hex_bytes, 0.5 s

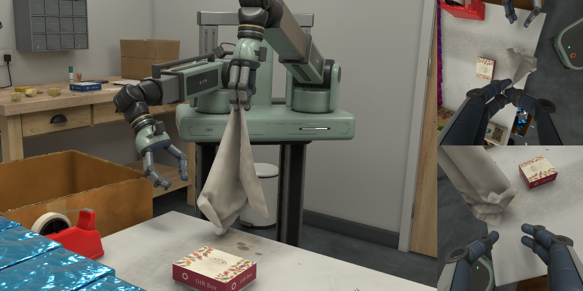R -103 380 1231, 52 75 -42, -75 17 -63, 36, tips 0 -27 146, 12 27 147, -12 26 147. L 57 181 1168, -10 98 -19, 45 21 87, 0, tips 0 0 142, 12 -4 147, -12 4 142. Camera 1259, 0 23 97, 100 -2 0

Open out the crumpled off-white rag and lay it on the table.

73773D7F587D911530B628008008008008008008008008008527D770182D7FD976FFF800800800800800800800800800
